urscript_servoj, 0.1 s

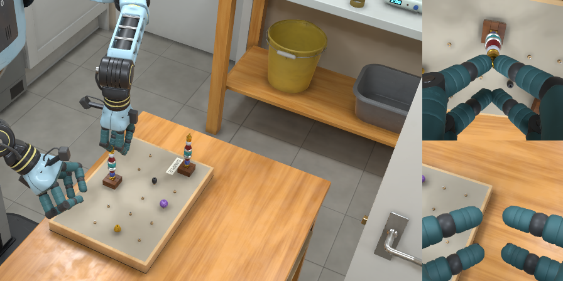R joints 80 78 -85 127 59 -49 129, 526 -240 1102, 67 24 -70, 34 -94 0, 14, tips 19 -15 109, 19 15 109, -19 15 109, -19 -15 109. L joints 94 13 -99 84 -85 83 169, 472 -7 1048, 0 0 -100, -15 99 0, 0, tips 18 8 131, 19 -8 131, -19 -7 131, -19 6 131. Torso joints 799. Base. Camera 1072 -954 2086, -27 70 -67, 90 42 8
servoj([1.3908, 1.3695, -1.4781, 2.2091, 1.0261, -0.8543, 2.2506]) # right
rq_move(223) # right
set_thumb([0.019, -0.015, 0.109]) # right
set_index([0.019, 0.015, 0.109]) # right
set_middle([-0.019, 0.015, 0.109]) # right
set_ring([-0.019, -0.015, 0.109]) # right
servoj([1.6484, 0.2276, -1.7199, 1.4742, -1.4840, 1.4457, 2.9552]) # left
rq_move(254) # left
set_thumb([0.018, 0.008, 0.131]) # left
set_index([0.019, -0.008, 0.131]) # left
set_middle([-0.019, -0.007, 0.131]) # left
set_ring([-0.019, 0.006, 0.131]) # left
set_torso([0.799])
set_base([0.000, 0.000, 0.0000])

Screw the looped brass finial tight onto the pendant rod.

set_ring([-0.019, -0.014, 0.109]) # right
servoj([1.6483, 0.2266, -1.7193, 1.4733, -1.4839, 1.4468, 2.9377]) # left
rq_move(255) # left
set_thumb([0.018, -0.017, 0.115]) # left
set_index([0.019, 0.028, 0.104]) # left
set_middle([-0.019, 0.028, 0.103]) # left
set_ring([-0.019, -0.030, 0.103]) # left
set_base([0.000, 0.000, 0.0003])
